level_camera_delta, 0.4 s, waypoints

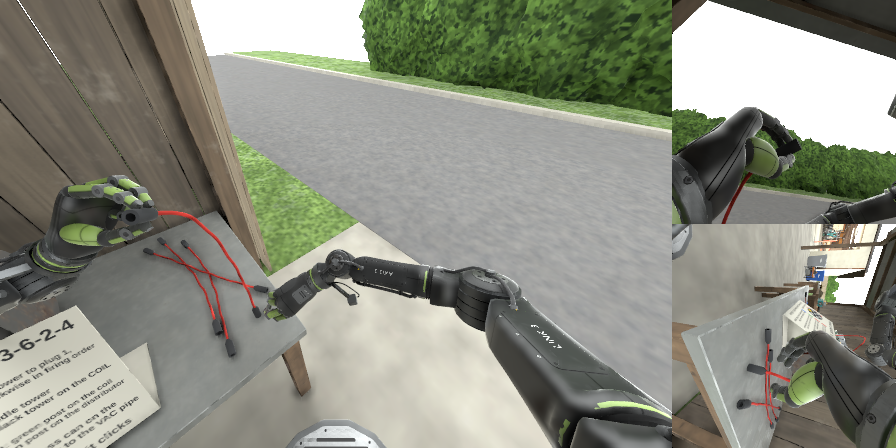R -158 570 321, -66 65 38, -51 -1 -86, 34, tips 15 23 124, 24 71 125, 6 71 125, -10 40 66, -21 39 60. L -263 189 232, 100 -2 -8, -2 86 -50, 14, tips 14 -32 124, 23 -61 125, 7 -61 125, -10 -43 56, -22 -42 51. Base. Head 0 41. Camera 676, 0 66 75, 100 0 0

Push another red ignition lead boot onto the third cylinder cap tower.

R500500500500500500501t500500500i500500500m500500500r500500499l501500500 L500500500500500500486t502480493i499509497m499509496r500500500l501501501 B500500500
